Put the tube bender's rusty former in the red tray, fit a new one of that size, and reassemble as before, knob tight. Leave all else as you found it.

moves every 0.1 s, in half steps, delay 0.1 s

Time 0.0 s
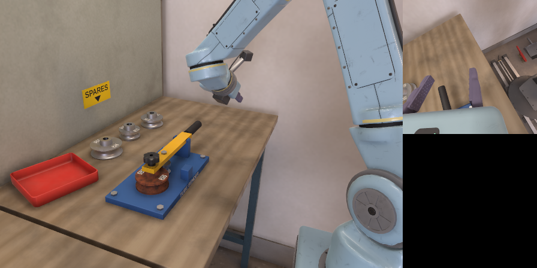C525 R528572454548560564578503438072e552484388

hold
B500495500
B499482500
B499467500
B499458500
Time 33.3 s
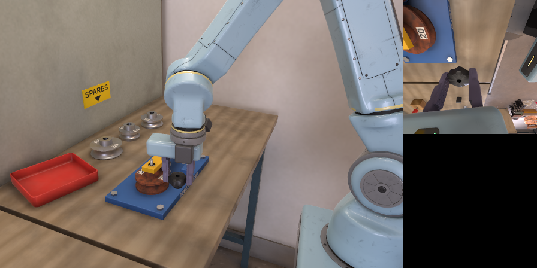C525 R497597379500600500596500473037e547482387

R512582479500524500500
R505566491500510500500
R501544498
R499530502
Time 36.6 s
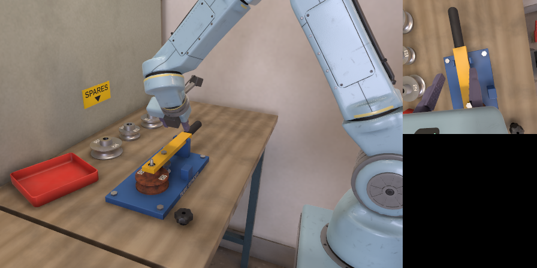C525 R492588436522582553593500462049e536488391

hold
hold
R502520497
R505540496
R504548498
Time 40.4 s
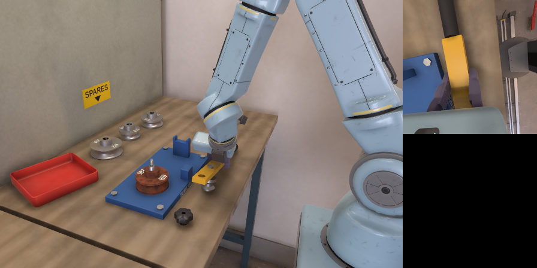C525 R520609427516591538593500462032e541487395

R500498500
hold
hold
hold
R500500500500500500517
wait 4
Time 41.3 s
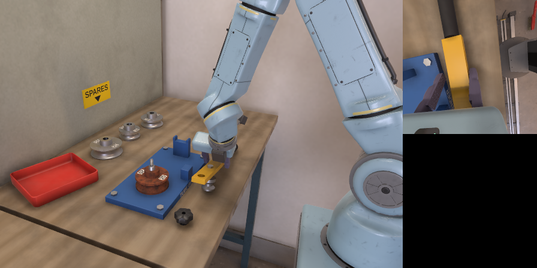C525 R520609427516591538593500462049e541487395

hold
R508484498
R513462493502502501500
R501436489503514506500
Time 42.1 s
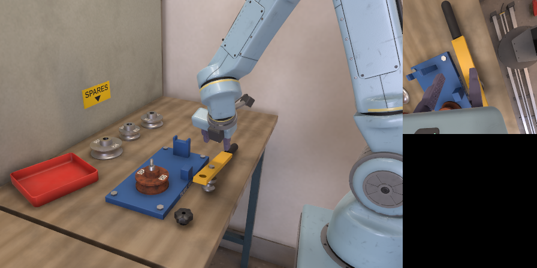C525 R515590421515591539573516434049e554478383

R435460468512596548500
R444478477506590550500
R448488482504584550500
R451492489502584549500
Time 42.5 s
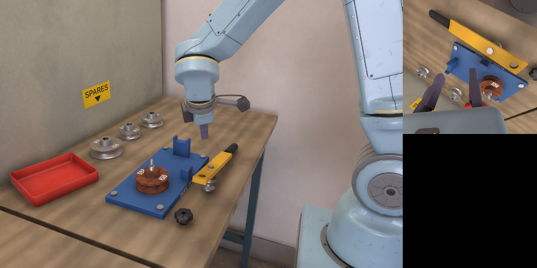C525 R501582415508593537503536407049e553478379

R452494491499584550500
R455494495496586551500
R456492496492588551500
R457490499489588551503
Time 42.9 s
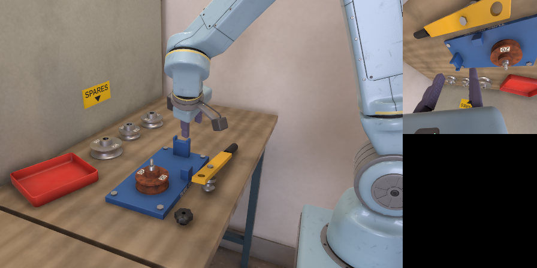C525 R492581413497594534443527422049e552478378

R461490503485592551500
R466488504482592552500
R468486505478594552500
R472486505472594553500
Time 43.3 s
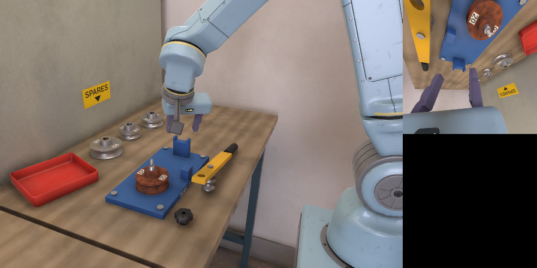C525 R483578414483594531403490478052e551478376

R477490508469594551500
R481492505462594550500
R485494503458594550500
R488496500456594549500
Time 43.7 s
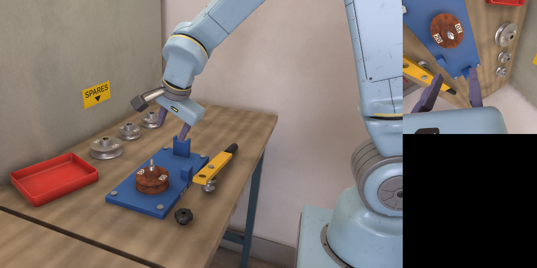C525 R477576415466590526432457560052e553478375

R489502496453590547500
R491506492449588545500
R493510492450580540500
R493512487452570537500
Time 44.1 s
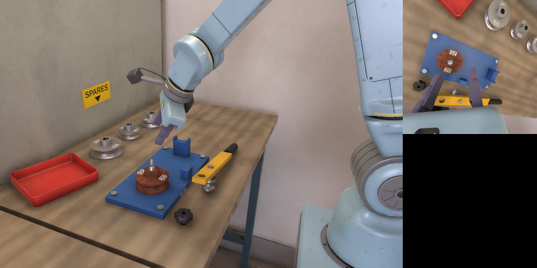C525 R475576414452585522501475597052e554477376

R494520490464552528500
R496530495480528514500
R498528496493508505500
hold
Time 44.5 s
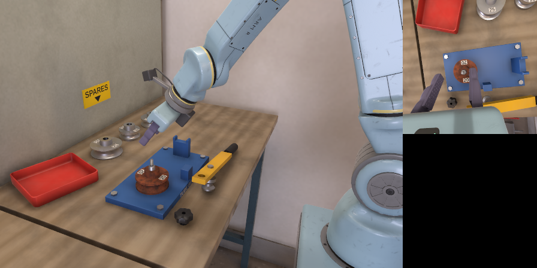C525 R474581412445581521534499594052e554478382

hold
hold
hold
hold
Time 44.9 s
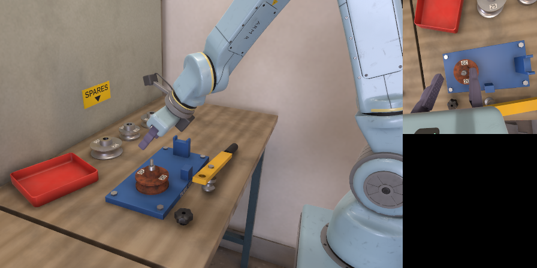C525 R474582412445581520535500594052e553479385

R500528500
R502558501
R501574503
R501572498
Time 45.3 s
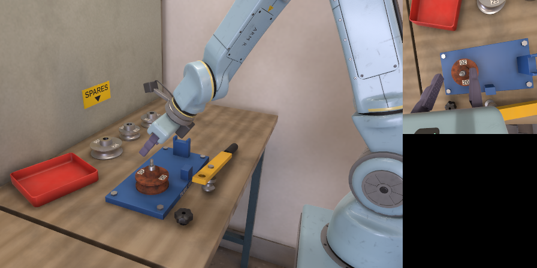C525 R475590413445581520535500594052e548483394

R498560492
R495546488
R499526490
R500508496
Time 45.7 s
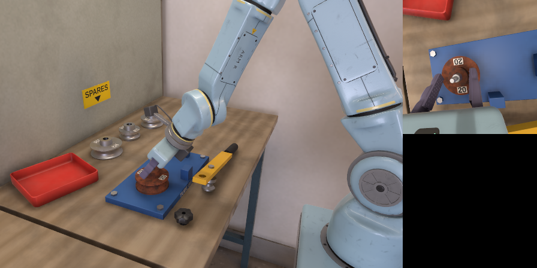C525 R474602411445581520534500594052e541489400

hold
R500498500500500500460
R500498500500500500460
R500500500500500500460
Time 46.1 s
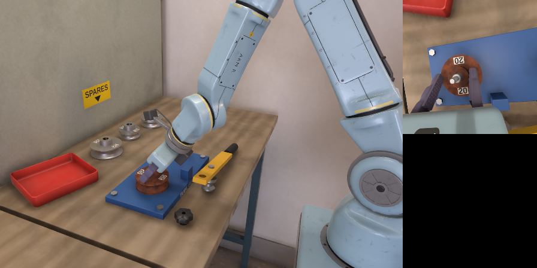C525 R474603411445581520534500594045e541489400

R500500500500500500460
hold
hold
hold
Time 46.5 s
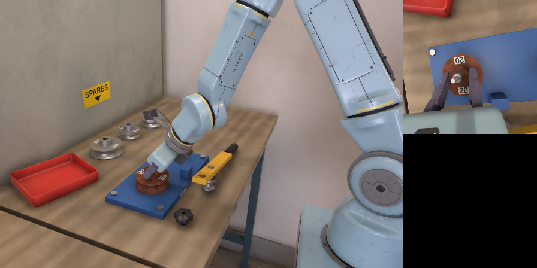C525 R474602410445581520534500594036e541489400

hold
R499478502
R499452502
R500426500
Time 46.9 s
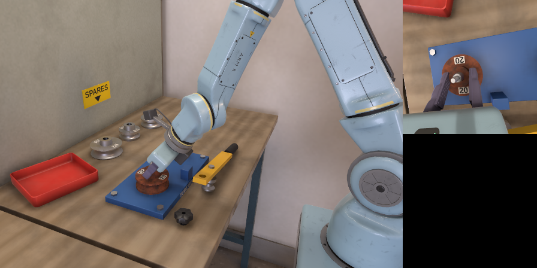C525 R474602410445581520534500594036e542488399

R499416502
R495424502
R491430504
R486438501
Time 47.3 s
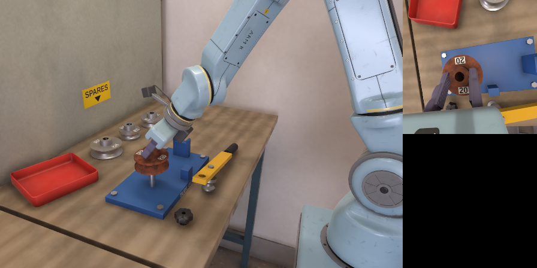C525 R473585411445581520535500594036e551480384

R474450501
R437474506499498502500
R406494511500496500500
R394508513500496500500
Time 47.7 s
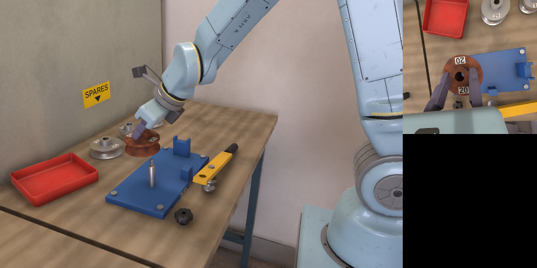C525 R466578411445581520534500594036e548480378

R393508511499496502500
R394508513499496502500
R389508513499496502500
R389510513499496502500
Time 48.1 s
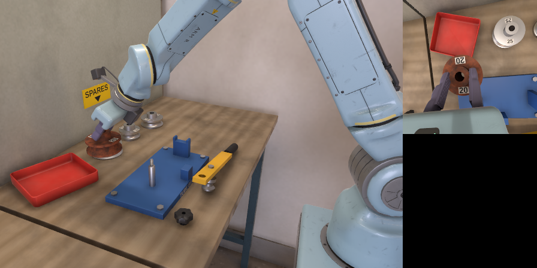C525 R440581415445581518531500595036e525492376

R396514513499496502500
R411522512499496502500
R432530510
R461534508
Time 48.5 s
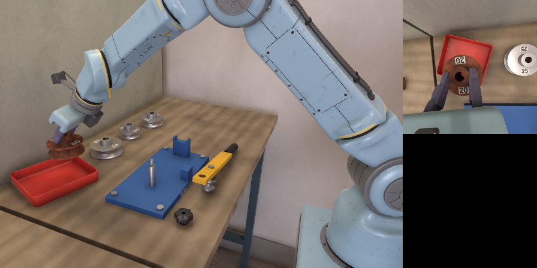C525 R420585417444581516528500596036e512503376

R486528504
R501512503
R502500501
hold
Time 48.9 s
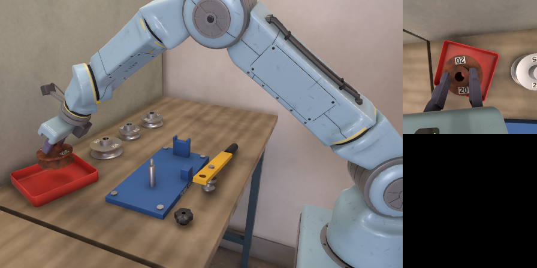C525 R414592418444581516528500596036e507510378

hold
R503494499
R503498499
R502522501
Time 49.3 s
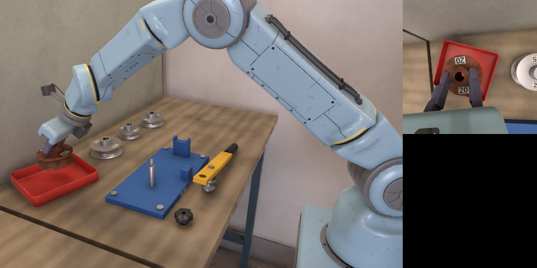C525 R414592418444581516528500596036e507510378

R499546502
R499552502
R503538499499498502500
R505528498
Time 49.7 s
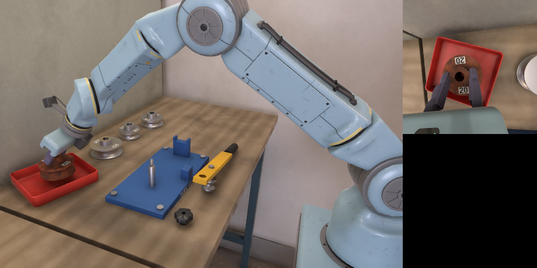C525 R414602418444581516528500596036e504514382

R503518499
R501506498
hold
hold
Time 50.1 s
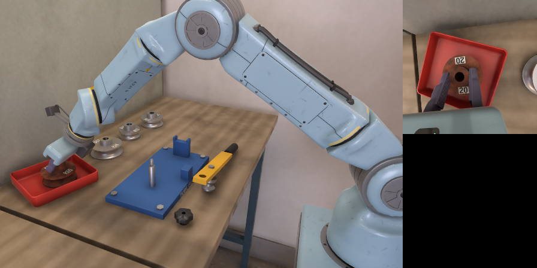C525 R414605418443581516527500596036e503515383

R500496500
hold
hold
hold
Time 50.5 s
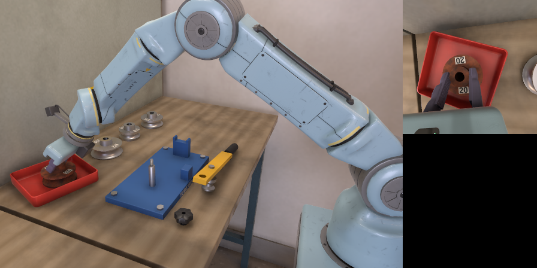C525 R414605418443581516527500596036e503515383

hold
hold
hold
hold
